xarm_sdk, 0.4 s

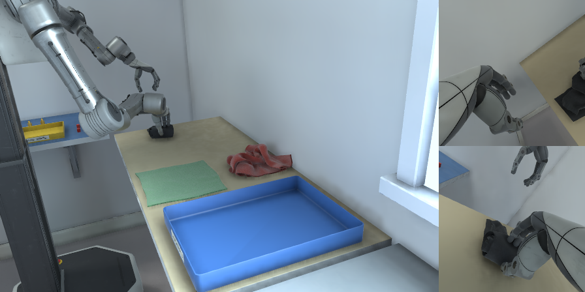R 473 82 43, 11 29 -95, 35 88 31, 44, tips 14 21 134, 25 81 136, 6 81 136, -11 81 132. L 477 306 178, 0 0 -100, -100 2 0, 50, tips 13 -17 134, 25 -84 135, 6 -84 136, -11 -84 131. Base. Camera 153 -1498 571, 32 87 -37, 93 -37 -6
right.set_servo_cartesian([473.0, 81.7, 42.7, 161.8, -0.3, 158.5])
right.set_gripper_position(358)
right.move_thumb(13.7, 21.0, 134.0)
right.move_index(24.7, 80.8, 135.6)
right.move_middle(6.4, 81.0, 135.5)
right.move_ring(-11.5, 81.1, 131.6)
left.set_servo_cartesian([476.5, 306.1, 178.2, 179.8, 0.0, -91.0])
left.set_gripper_position(411)
left.move_thumb(13.1, -17.5, 134.4)
left.move_index(24.7, -83.9, 135.5)
left.move_middle(6.4, -83.7, 135.5)
left.move_ring(-11.4, -84.1, 131.2)
base.move(0.0, 0.0, 0.0)

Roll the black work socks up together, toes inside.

right.set_servo_cartesian([472.5, 81.0, 22.3, 161.9, 0.1, 158.4])
right.set_gripper_position(360)
right.move_thumb(13.4, 21.1, 134.0)
right.move_middle(6.4, 80.3, 135.5)
right.move_ring(-11.6, 81.5, 131.7)
left.set_servo_cartesian([476.5, 305.8, 178.3, 179.8, 0.0, -91.0])
left.set_gripper_position(410)
left.move_thumb(13.1, -16.8, 134.3)
left.move_index(24.6, -84.9, 135.2)
left.move_middle(6.4, -83.6, 135.5)
left.move_ring(-11.3, -83.5, 131.6)
base.move(0.1, 0.1, 0.0)
